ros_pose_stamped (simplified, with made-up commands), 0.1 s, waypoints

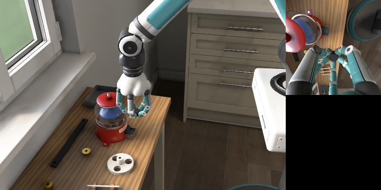R 550 48 158, 0 0 -100, -52 85 0, 23, tips 0 -20 146, 19 -6 145, 11 16 145, -11 15 145, -18 -6 145. Base. Camera 384 862 801, 14 -81 -57, -99 -14 -4
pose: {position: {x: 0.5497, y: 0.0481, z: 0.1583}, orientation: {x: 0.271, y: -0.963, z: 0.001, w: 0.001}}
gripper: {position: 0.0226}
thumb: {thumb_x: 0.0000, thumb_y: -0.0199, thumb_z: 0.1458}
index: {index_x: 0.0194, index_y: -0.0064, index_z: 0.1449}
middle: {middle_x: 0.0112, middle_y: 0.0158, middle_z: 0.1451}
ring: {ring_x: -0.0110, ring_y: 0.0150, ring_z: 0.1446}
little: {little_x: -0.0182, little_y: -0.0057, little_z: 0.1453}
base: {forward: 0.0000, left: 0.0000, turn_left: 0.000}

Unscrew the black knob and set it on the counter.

pose: {position: {x: 0.5353, y: 0.0506, z: 0.1040}, orientation: {x: 0.164, y: -0.986, z: -0.001, w: 0.002}}
gripper: {position: 0.0076}
thumb: {thumb_x: 0.0000, thumb_y: -0.0003, thumb_z: 0.1341}
index: {index_x: -0.0049, index_y: 0.0010, index_z: 0.1285}
middle: {middle_x: -0.0018, middle_y: -0.0072, middle_z: 0.1282}
ring: {ring_x: 0.0034, ring_y: -0.0045, ring_z: 0.1287}
little: {little_x: 0.0078, little_y: -0.0014, little_z: 0.1293}
base: {forward: -0.0001, left: 0.0000, turn_left: 0.000}
